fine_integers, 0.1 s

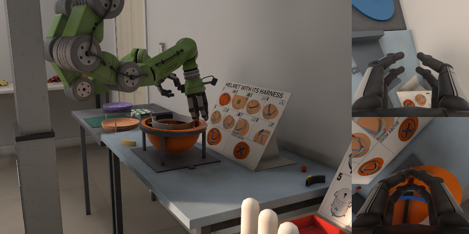R 469 -94 987, 17 -13 -98, -65 -76 -1, 0, tips 18 -5 147, 18 7 147, -18 7 146, -18 -6 146. L 547 317 1034, 74 20 -64, 67 -29 69, 26, tips 19 21 147, 18 -21 147, -18 -21 146, -18 21 147. Base. Camera -187 -1293 1293, 41 89 -22, 91 -42 -2
46942,-9448,98658,28647,-10698,3122,0,1842,-527,14745,1842,696,14749,-1842,697,14612,-1842,-573,14613,54651,31711,103369,19925,16167,10967,2556,1850,2082,14675,1842,-2074,14685,-1842,-2062,14635,-1842,2061,14659,0,0,0

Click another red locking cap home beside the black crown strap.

46820,-9557,97751,28617,-10690,3109,15,1842,-58,14455,1842,-97,14449,-1842,173,14430,-1842,-211,14501,54704,31715,103337,19938,16168,10967,2556,1851,2151,14647,1842,-2064,14689,-1842,-2049,14639,-1842,2051,14664,7,-9,0
